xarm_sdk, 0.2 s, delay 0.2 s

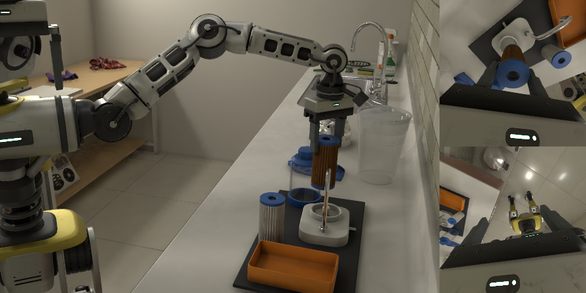R 337 54 477, 0 0 -100, 0 -100 0, 110. L 179 717 236, 0 0 -100, 9 -100 0, 60. Base. Camera 1099 90 647, -87 33 -36, 36 93 0
right.set_servo_cartesian([337.3, 53.7, 477.1, 180.0, 0.0, 0.0])
right.set_gripper_position(850)
left.set_servo_cartesian([178.9, 717.1, 236.2, -179.8, 0.1, 5.4])
left.set_gripper_position(461)
base.move(0.0, 0.0, 0.0)

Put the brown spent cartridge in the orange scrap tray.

right.set_servo_cartesian([337.1, 53.2, 477.2, 180.0, 0.0, 0.0])
left.set_servo_cartesian([204.8, 635.2, 258.6, -180.1, 0.0, -1.6])
left.set_gripper_position(367)
